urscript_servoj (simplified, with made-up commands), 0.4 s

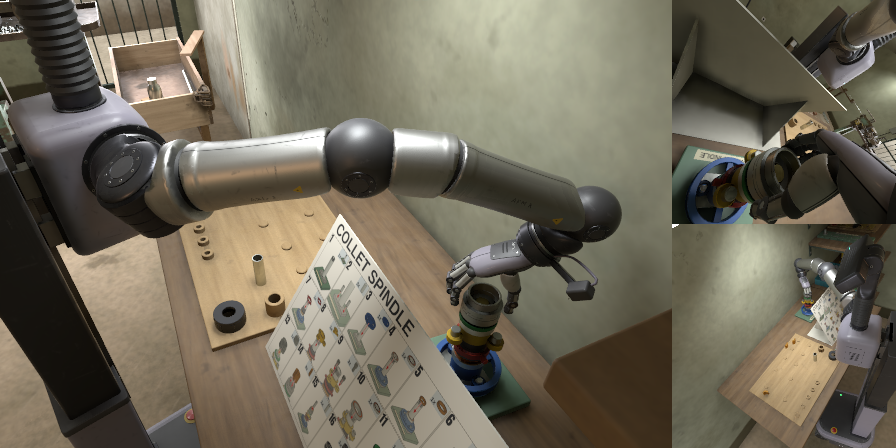R joints 118 44 -7 41 -4 -105 -165, 412 -466 192, 0 0 -100, -59 81 0, 64, tips 12 1 105, 18 78 105, 3 78 105, -11 78 102. Torso joints 846. Base. Camera -54 -717 730, 48 62 -62, 79 -62 -1
servoj([2.0567, 0.7679, -0.1173, 0.7241, -0.0631, -1.8307, -2.8790])
rq_move(52)
set_thumb([0.012, 0.001, 0.105])
set_index([0.018, 0.078, 0.105])
set_middle([0.003, 0.078, 0.105])
set_ring([-0.011, 0.078, 0.102])
set_torso([0.846])
set_base([0.000, 0.000, 0.0000])

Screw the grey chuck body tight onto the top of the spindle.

servoj([2.0570, 0.7757, -0.1176, 0.7196, -0.0443, -1.8272, -2.8443])
rq_move(85)
set_thumb([0.012, 0.006, 0.105])
set_index([0.018, 0.072, 0.105])
set_middle([0.003, 0.073, 0.105])
set_ring([-0.011, 0.074, 0.102])
set_base([0.000, 0.000, -0.0003])
